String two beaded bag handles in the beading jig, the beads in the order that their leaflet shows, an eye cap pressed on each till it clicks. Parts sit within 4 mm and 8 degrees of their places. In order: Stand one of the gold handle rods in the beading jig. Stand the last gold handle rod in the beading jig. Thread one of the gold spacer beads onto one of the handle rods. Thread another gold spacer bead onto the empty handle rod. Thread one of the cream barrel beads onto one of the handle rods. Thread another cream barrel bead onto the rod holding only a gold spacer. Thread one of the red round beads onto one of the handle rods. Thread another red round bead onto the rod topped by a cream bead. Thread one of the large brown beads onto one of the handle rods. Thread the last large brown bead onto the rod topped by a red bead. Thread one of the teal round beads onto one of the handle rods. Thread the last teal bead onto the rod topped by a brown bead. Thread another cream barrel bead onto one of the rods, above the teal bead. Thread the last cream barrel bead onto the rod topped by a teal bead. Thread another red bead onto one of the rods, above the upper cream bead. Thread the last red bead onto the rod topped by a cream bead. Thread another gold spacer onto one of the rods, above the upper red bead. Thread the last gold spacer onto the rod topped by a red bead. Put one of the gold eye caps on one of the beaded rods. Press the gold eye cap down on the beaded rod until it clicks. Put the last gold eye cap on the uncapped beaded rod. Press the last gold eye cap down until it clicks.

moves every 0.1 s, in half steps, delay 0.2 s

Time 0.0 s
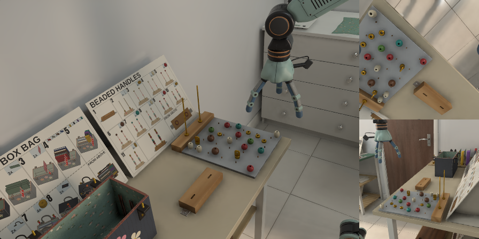C534 R556643470499600500465500406142t500418647i571541647m429541647e629540443

hold
B505499500
B518498500
B534497500
B544496499
B547495499
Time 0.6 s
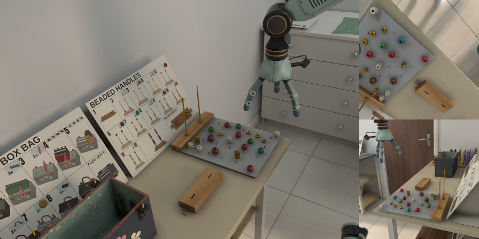C534 R550643473499600500465500406142t500418647i571541647m429541647e622540446

B539496500
B526497500
hold
hold
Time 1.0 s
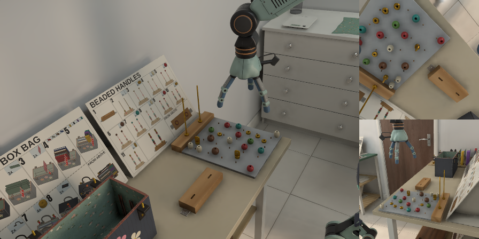C534 R533644482500600500464500407142t500418647i571541647m429541647e607540454

hold
hold
hold
hold
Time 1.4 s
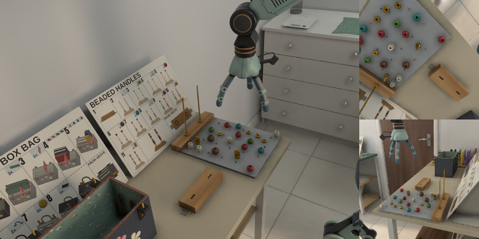C534 R534643481499600500464500407142t500418647i571541647m429541647e607540454

hold
R491500506t500502500i498499500m502499500
R478502517500502500500t500512500i490494500m510494500
R458504528500510500500i490494500m510494500
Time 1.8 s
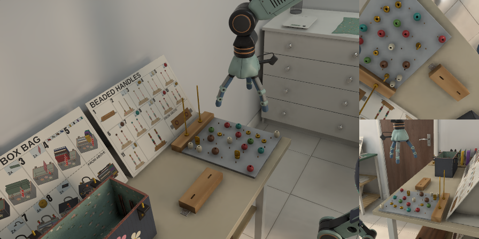C534 R532643482499600500464500407142t500420647i569540647m431540647e606540455

R442506539500520500500t500510499i491495499m509495499
R435506543500530500500t500507499i491495499m509495499
R432506546500534500500t500506500i490495500m510495500
R430506548500534500500t500506500i489494500m511494500
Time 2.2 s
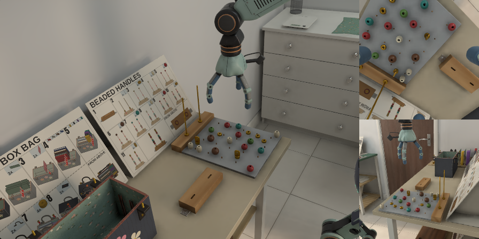C534 R521644489500600500451500413118t500432646i558533647m442533647e596546459

R430506548502534501500t500506500i489494500m511494500
R432506546502534501500t500507500i490494500m510494500
R430506546501536502500t500508500i490494500m510494500
R430506546501534502500t500508500i490494500m510494500
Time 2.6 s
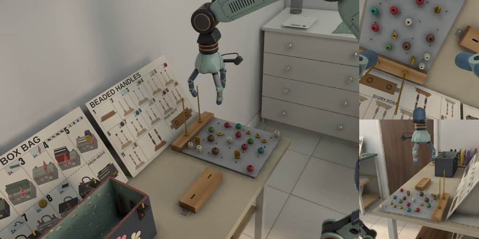C534 R504646501500600500428500431090t500442646i544525647m457525647e582557466

R428506549501534502500t500509500i490494500m510494500
R432506548500534500500t500509500i490494500m510494500
R437506542500530500500t500511500i490494500m510494500
R453506532501518502500t500512500i490494500m510494500
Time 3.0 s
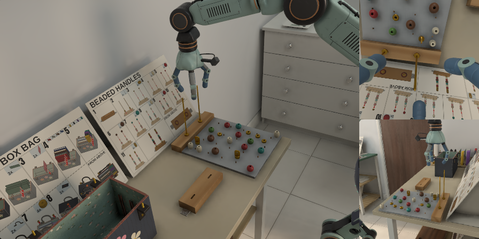C534 R491647510501600500414500450068t500451646i533519647m467519647e569574474

R470504521t500512500i491495500m506497500
R486500508t500512500i496497500m504497500
Rt500512500i497498500m504498500
R500500500t500502499i495497498m505497498
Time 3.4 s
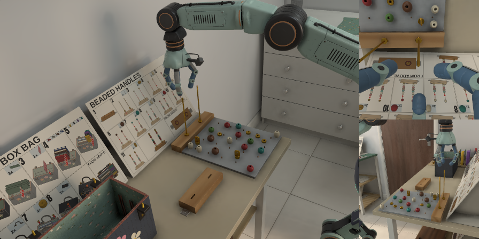C534 R483648514500600500410500457044t500466647i523513647m475514647e562589478

Rt500509496i484491493m516491493
Rt500503499i496498499m504498499
Rt500511497i491495496m509495496
R498500501t500499503i509505504m492504504
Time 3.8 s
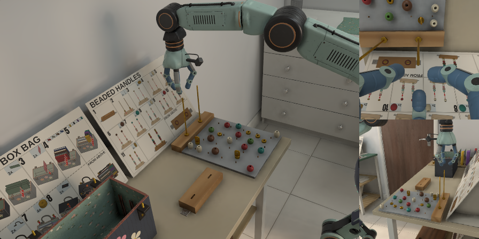C534 R483648514500600500410500456021t500475644i513508643m486508643e562588478

Rt500500501i501501501m499500501
Rt500496502i508505503m492505503
hold
Rt500499501
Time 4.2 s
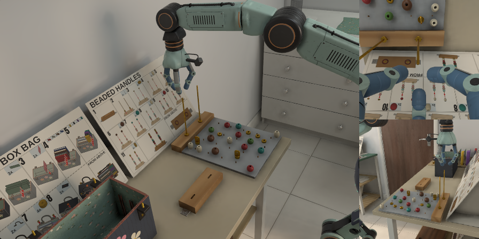C534 R483648514500600500410500456027t500476646i517510645m483510645e562589478

Rm498501501
hold
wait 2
R504512499t500505500i497498501m504497500
R506528498
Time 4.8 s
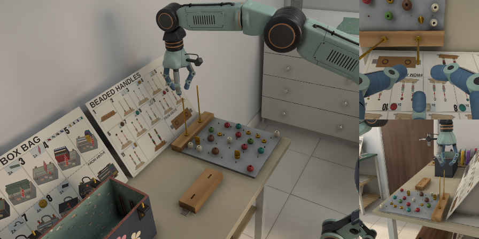C534 R483648514500600500410500456033t500475647i521512646m478513647e562589478

R507552496t500505500i496498500m504497500
R507578496t500503499i497498499m503498499
R503592497t500508497i490494496m509495496
R500594500t500503499i496498499m504498499
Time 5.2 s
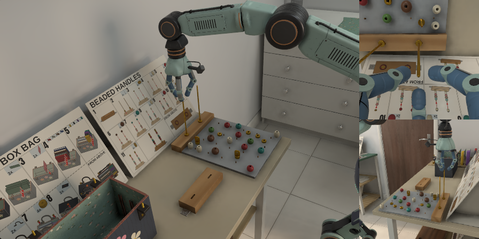C534 R484659514500600500410500456024t500481647i518510647m483510646e563586478

R500584500t500505498i493496497m507496497
R500564500t500496502i504502502m497502502
R500542500
R500524500t500496502
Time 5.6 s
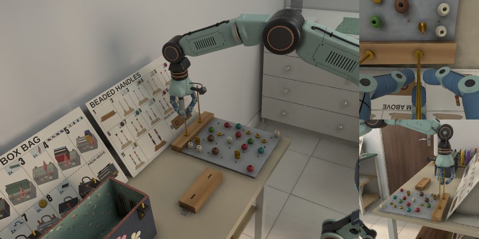C534 R485678514500600500410500456014t500484646i513507645m487507645e561592478

R500512500
hold
hold
Rt500505500i496498500m504498500
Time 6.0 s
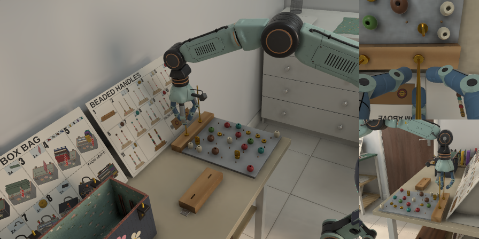C534 R485680514500600500410499456020t500481647i516509646m485509646e561593479

R500502500
Rt500505500i496498500
Rt500505500i496497500m504498500
Rt500505500i496497500m504498500
Rt500505500i495497500m504498500
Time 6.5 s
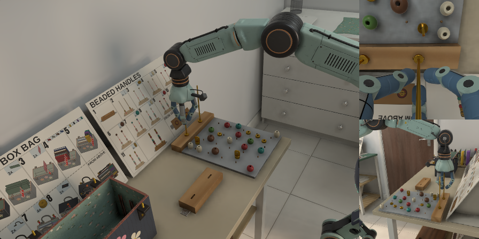C534 R484680514500600500410499456010t500487647i512507647m489507646e561593479

Rt500505500i495498500m504498500
Rt500500499i495498500m504498500
Rt500503499i498499499m502499499
Rt500506497i494496496m505496496
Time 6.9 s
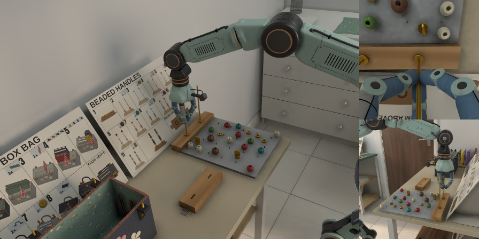C534 R485680514500600500410500456002t500491648i508504647m492505647e561593479

R500502500t500510495i491494493m509494493
Rt500510495i489494493m511494493
Rm510494494
hold
Ri490494494
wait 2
R500488500
R499472498
R499452496
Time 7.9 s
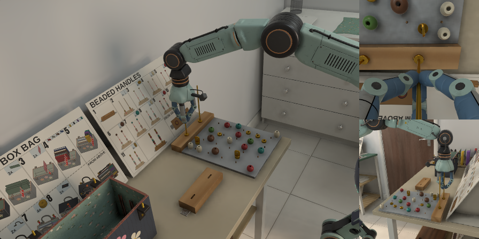C534 R485679514500600500410500456000t500492647i507504646m493505646e561592479

R499438490
R501440458
R504456424
R505476403
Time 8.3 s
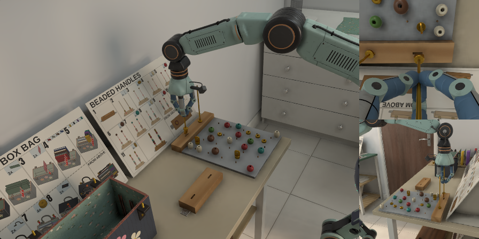C534 R484669512499600500410499457000t500492647i506504646m493505646e563585476

R503492396
R502500394
R504500393
R504500393499502498500
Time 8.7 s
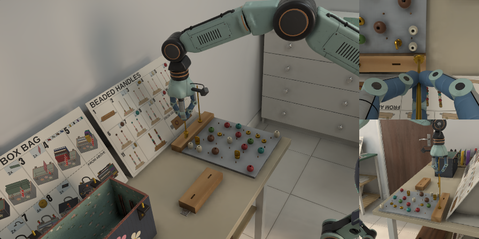C534 R486665487499600500410499456000t500492647i506504646m493505646e566574464

R503498391
R504500393500500500500m510492493
R504500393
R503500396
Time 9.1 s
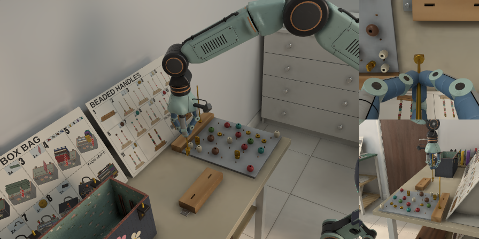C534 R487665466500600500410500457000t500492647i506504646m493505646e567568453

R503500398
R503514406
R502528423
R500532454
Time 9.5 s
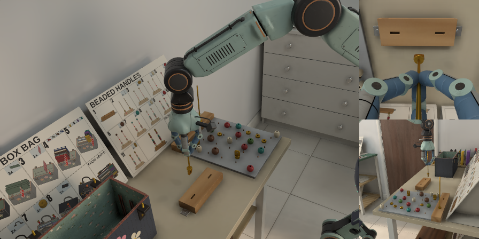C534 R488666440500600501410500457000t500492647i506504646m492504646e568567444

R500528484
R499516498
R500506500
hold
